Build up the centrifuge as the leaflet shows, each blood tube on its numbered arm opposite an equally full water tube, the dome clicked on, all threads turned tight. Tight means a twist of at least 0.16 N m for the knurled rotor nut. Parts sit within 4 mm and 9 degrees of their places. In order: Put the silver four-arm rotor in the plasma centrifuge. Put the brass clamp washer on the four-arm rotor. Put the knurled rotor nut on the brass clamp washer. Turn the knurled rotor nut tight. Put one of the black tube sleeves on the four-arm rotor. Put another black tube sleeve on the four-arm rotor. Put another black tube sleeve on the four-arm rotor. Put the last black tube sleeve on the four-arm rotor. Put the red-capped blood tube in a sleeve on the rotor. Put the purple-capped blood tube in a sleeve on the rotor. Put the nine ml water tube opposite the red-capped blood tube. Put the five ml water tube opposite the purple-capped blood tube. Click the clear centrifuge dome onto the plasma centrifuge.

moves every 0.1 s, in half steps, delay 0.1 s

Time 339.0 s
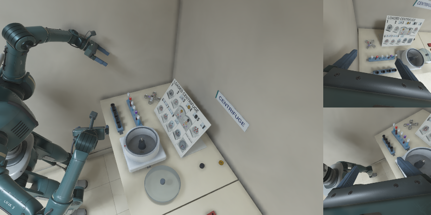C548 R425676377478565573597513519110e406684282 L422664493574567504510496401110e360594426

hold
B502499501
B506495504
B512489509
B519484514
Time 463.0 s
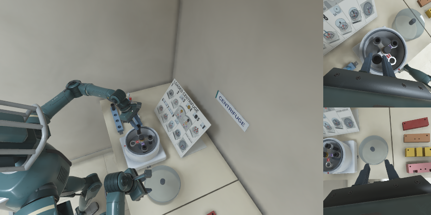C548 R489702321543587526552500414043e469675234 L474715405545587478454501411028e382683447

L500508500
hold
hold
L500510500
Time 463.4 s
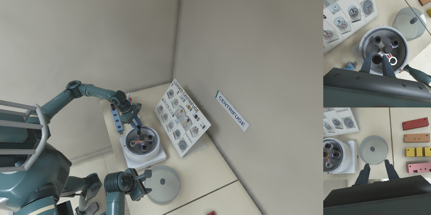C548 R489702321543587526552500414043e469675234 L474716405545587478454501411028e382683447

L500520500
L500534500
L500544500
L498546499
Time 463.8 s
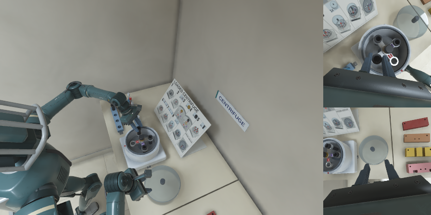C548 R489702321543587526552500414043e469675234 L474722405544587478454500411028e381687448

L498538499
L498526499
L500516500
hold
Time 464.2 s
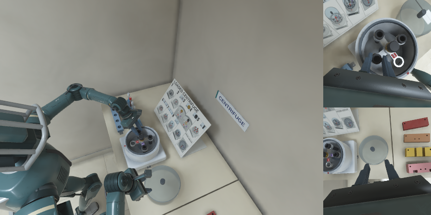C548 R489702321543587526552500414043e469675234 L474729405545587478454501411028e381690448

hold
hold
L500500500500500500511
hold
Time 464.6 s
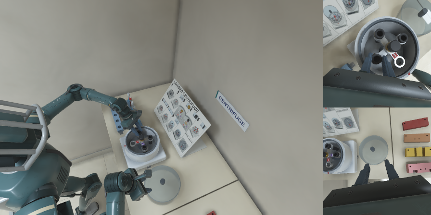C548 R489702321543587526552500414043e469675234 L474729405545587478454501411029e381690448

hold
hold
L500494500
L500486500
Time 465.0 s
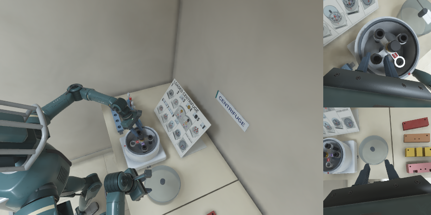C548 R489702321543587526552500414043e469675234 L474729405544587478454500411039e381690448

L496476507500498500500
L488470514500492500500
L478470529500484500500
L469478546500476500500e459482518
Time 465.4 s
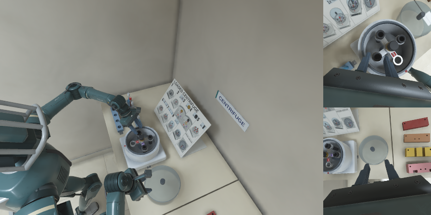C548 R489702321543587526552500414043e469675234 L471723408546587480460501409039e378687449

L460486560500470500500e444482523
L454494565500468500500
L450500568499466502500
L449500569499464502500
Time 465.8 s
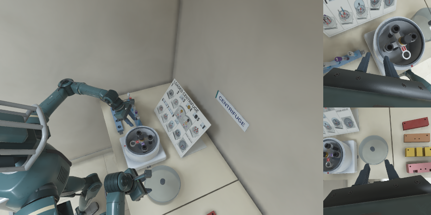C548 R489702321543587526552500414043e469675234 L462722421549587491482500402039e365684453

L449502569500464500500
L449500569500464500500
L449500569500464500500
L449500569500464500500
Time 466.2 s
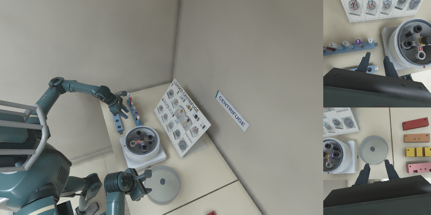C548 R489702321543587526552500414043e469675234 L450722436550586504509500400039e352684455

L449502569500464500500
L448502571502464501500
L449508569501464503500
L449514569500466500500
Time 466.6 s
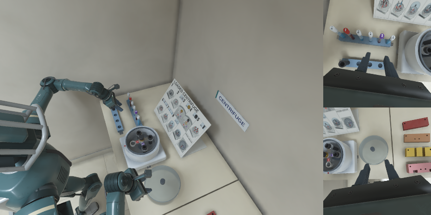C548 R489702321543587526552500414043e469675234 L439722451547587518535500406039e340684455

L449524569500466500500e453494495
L447532568500464500500
L449536565500466500500
L452540561500468500500
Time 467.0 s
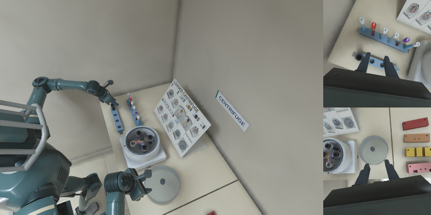C548 R489702321543587526552500414043e469675234 L428729466541587529558500418039e330684454

L459536554502472501500
L469532539502480501500
L482526524500488500500
L492518509
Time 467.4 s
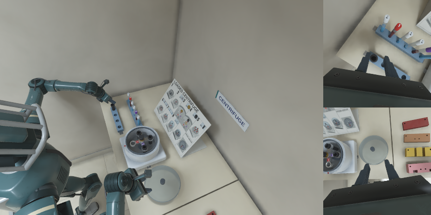C548 R489702321543587526552500414043e469675234 L421735474536586535570500429039e326685453

L498510503500498500500
L500504500
hold
hold
hold
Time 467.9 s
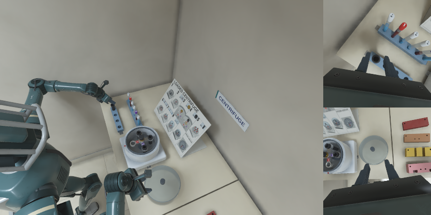C548 R489702321543587526552500414043e469675234 L421737475536586535571500429039e326685453

hold
L500508500
L501518498
L499528497
L499530497
L500526500
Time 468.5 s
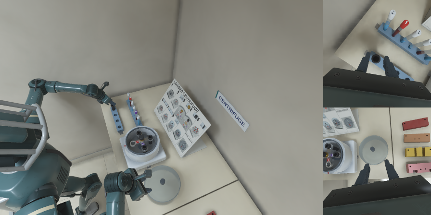C548 R489702321543587526552500414043e469675234 L421741474536586535571500429039e326686453

L500518500
hold
hold
hold
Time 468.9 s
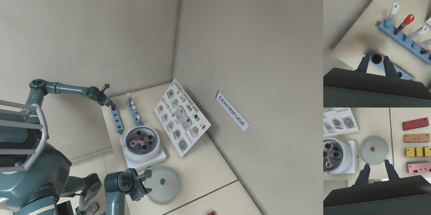C548 R489702321543587526552500414043e469675234 L421744474536586535571500429039e327687453

L500500500500500500461
hold
hold
hold
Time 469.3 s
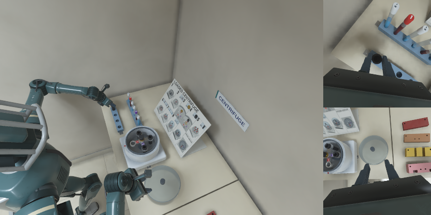C548 R489702321543587526552500414043e469675234 L421744474536586535571500429028e327687453

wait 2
L500496500
L500486500
L501468498
L504448493500502500500
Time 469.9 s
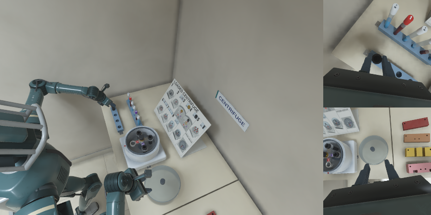C548 R489702321543587526552500414043e469675234 L421742474536586535571500429028e326686453

L509432482500504500500
L517426468499508502500
L528424451500512500500
L535424437500514500500
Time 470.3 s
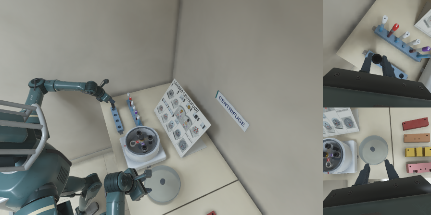C548 R489702321543587526552500414043e469675234 L424728469537587534567500426028e329684453

L538428429500516500500e544482510
L540432426500518500500e552480506
L542440422500518500500e556480506
L545452419500518500500e562484505
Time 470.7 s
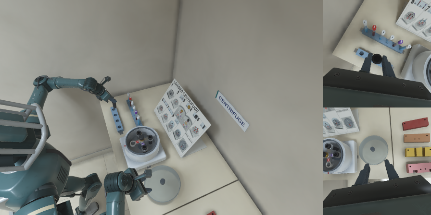C548 R489702321543587526552500414043e469674234 L432712454541586529558500418028e340680455

L549468413500520500500e568486502
L551484406500522500500e573490499
L552496405500524500500e573492496
L553500403500524500500
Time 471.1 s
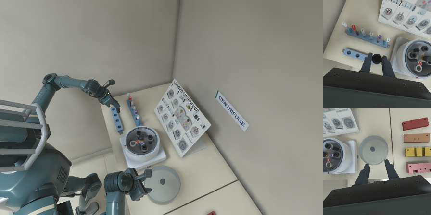C548 R489702321543587526552500414043e469674234 L442707435545587523545501411028e355678455

L552500400498524499500
L552500400498522499500
L554500401500522500500
L551500402500524500500
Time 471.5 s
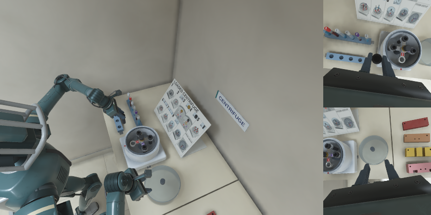C548 R489702321543587526552500414043e469674234 L454707414548587515529500404028e373677451

L549502405500524500500e576494466
L546506413498520499500e567490465
L538514429498516499500e556500467
L525522452500512500500e536508478
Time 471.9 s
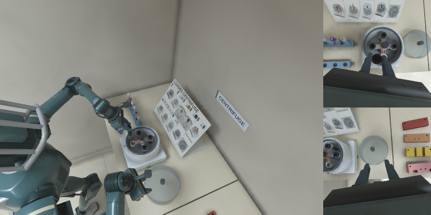C548 R489702321543587526552500414043e469674234 L464708394549587507514500401028e388676444

L513522473500508500500
L505516489
L502510497
L500504500
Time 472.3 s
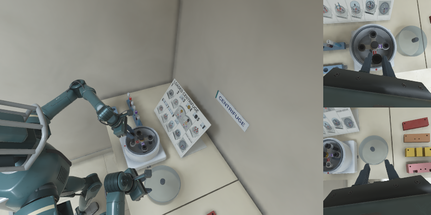C548 R489702321543587526552500414043e469674234 L467712389550587505509500400028e391678442

hold
hold
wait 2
L500504500
L498508499
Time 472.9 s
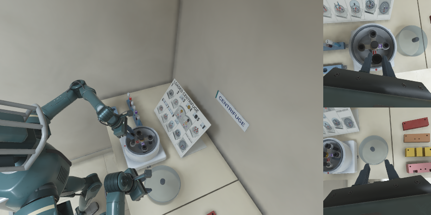C548 R489702321543587526552500414043e469674234 L467712389550587504509500400028e391678442

L498510499
L498510499
L498512499
L500512500
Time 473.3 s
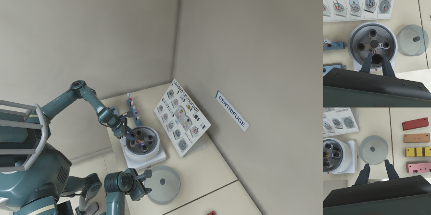C548 R489702321543587526552500414043e469674234 L467714389550587504509500400028e391679442

L500512500
L500510500
hold
hold
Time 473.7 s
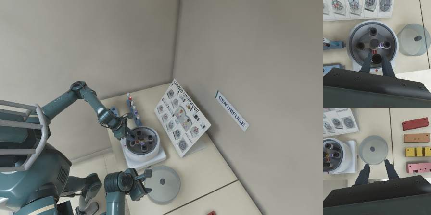C548 R489702321543587526552500414043e469674234 L467716389550587504509500400028e390680442

hold
L500508500
L500520500
L500536500
L501544498
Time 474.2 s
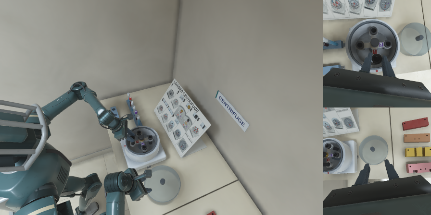C548 R489702321543587526552500414043e469674234 L467721389550587504509500400028e390682443

L501544498
L498538499
L498526499
L500516500
